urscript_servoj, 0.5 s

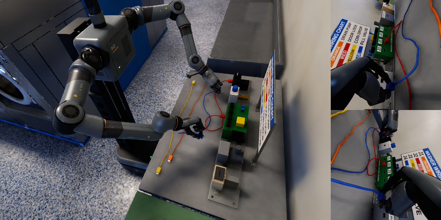R joints 41 85 -75 107 -24 -6 63, 591 -267 92, 57 -16 -81, 48 86 16, 3, tips 16 32 123, 25 59 125, 6 45 64, -14 43 57. L joints 75 56 -111 98 -16 -29 78, 637 94 58, 56 19 -80, -52 84 -17, 1, tips 13 -35 123, 25 -61 125, 6 -45 64, -13 -42 57. Torso joints 740. Camera 674 -764 844, -29 61 -74, 95 30 -13
servoj([0.7177, 1.4864, -1.3139, 1.8596, -0.4195, -0.0969, 1.1064]) # right
rq_move(247) # right
set_thumb([0.016, 0.032, 0.123]) # right
set_index([0.025, 0.059, 0.125]) # right
set_middle([0.006, 0.045, 0.064]) # right
set_ring([-0.014, 0.043, 0.057]) # right
servoj([1.3149, 0.9790, -1.9357, 1.7083, -0.2791, -0.5092, 1.3581]) # left
rq_move(252) # left
set_thumb([0.013, -0.035, 0.123]) # left
set_index([0.025, -0.061, 0.125]) # left
set_middle([0.006, -0.045, 0.064]) # left
set_ring([-0.013, -0.042, 0.057]) # left
set_torso([0.740])

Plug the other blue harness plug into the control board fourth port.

servoj([0.8411, 1.2519, -1.3672, 1.6371, -0.4528, 0.1184, 1.0020]) # right
rq_move(255) # right
set_thumb([0.022, 0.053, 0.115]) # right
set_index([0.023, 0.038, 0.115]) # right
set_middle([0.006, 0.044, 0.064]) # right
set_ring([-0.013, 0.043, 0.057]) # right
servoj([1.0706, 0.9846, -1.5832, 1.4896, -0.6345, -0.0052, 1.3078]) # left
rq_move(255) # left
set_thumb([0.019, -0.054, 0.116]) # left
set_index([0.023, -0.040, 0.116]) # left
set_middle([0.006, -0.044, 0.064]) # left
set_ring([-0.013, -0.041, 0.057]) # left
